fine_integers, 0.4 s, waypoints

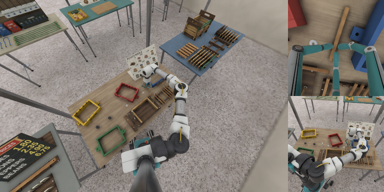R 681 -211 43, 1 0 -100, 18 -98 1, 15, tips 0 -16 198, 11 6 197, -12 7 197. Base. Camera 98 -23 1053, 42 -11 -90, -26 -97 0
68126,-21110,4346,31233,2827,99,1530,0,-1596,19776,1068,612,19742,-1195,707,19715,0,0,0

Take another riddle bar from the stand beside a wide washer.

63748,-21912,5411,30935,-5328,-76,2848,0,-2094,19938,1818,1046,20011,-1774,1066,19920,-2,-8,0
